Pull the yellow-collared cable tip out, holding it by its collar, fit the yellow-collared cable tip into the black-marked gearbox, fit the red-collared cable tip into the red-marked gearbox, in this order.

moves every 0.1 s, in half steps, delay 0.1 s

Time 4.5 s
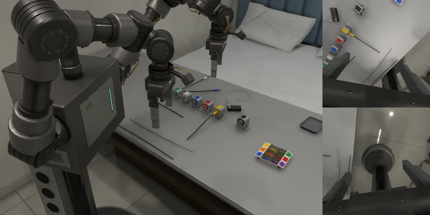C532 R498621440500600500468500405110e442540400 L551626525500600500468500405110e507558569

B497500540
L499500503 B497500547
R503502501 B497500554
B497500561
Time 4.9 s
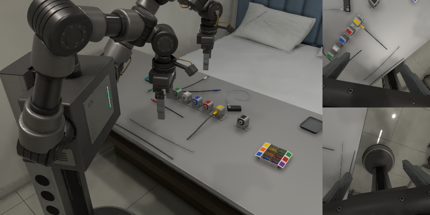C532 R501621450500600500479500402110e448540404 L544626540500600500479500402110e497558578

B496500567
B495500572
L498500501 B495500576
L498500501 B495500580
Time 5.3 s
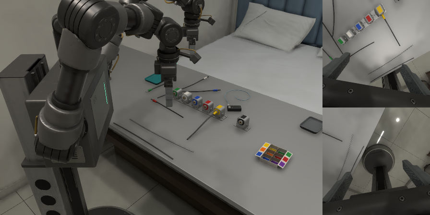C532 R504621471500600500501500400110e464540415 L526626569500600500501500400110e470558596

B495500583
B494500586
R498498501 B494500589
B494500591
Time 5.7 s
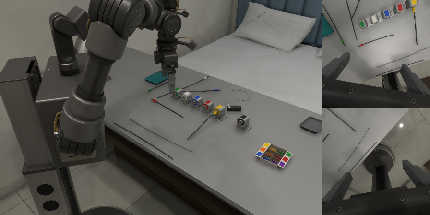C532 R502621494500600500524500403110e477540430 L501626594500600500524500403110e439558608

B495500590
B495499591
B494499590
B494500587
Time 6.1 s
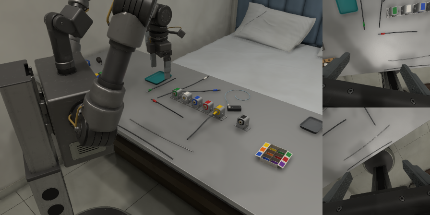C532 R494621518500600500548500412110e486540449 L467626614500600500548500412110e405558611

L497498499 B494500585
R499500498 B495500582
B495500577
B495500574
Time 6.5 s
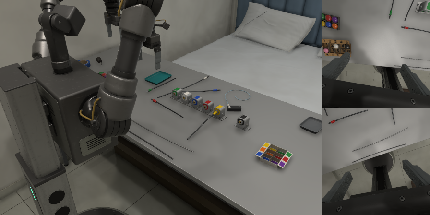C532 R482621536500600500567500426110e489540468 L433626624500600500567500426110e373558606

L502500499 B496500568
B496500562
B496500557
R502500499 B496500550
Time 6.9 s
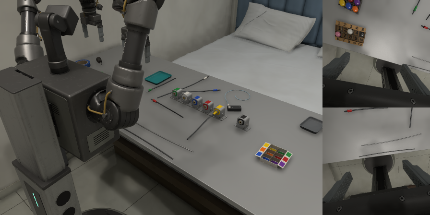C532 R471621547500600500578500438110e490540479 L409626626500600500578500438110e355558600

L503498498 B497500543
R503500498 B498500535
R503500498 B499500528
B499500520
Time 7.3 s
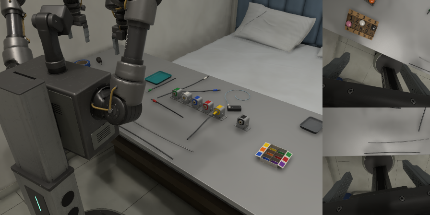C532 R461621555500600500585500448110e488540491 L390625625500600500585500448110e337558591

B499500512
L502500499
hold
R502500499
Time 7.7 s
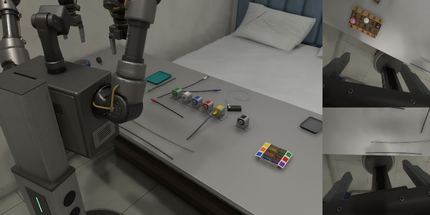C532 R460621556500600500587500450110e488540493 L387626624500600500587500450110e335558589

hold
hold
hold
hold
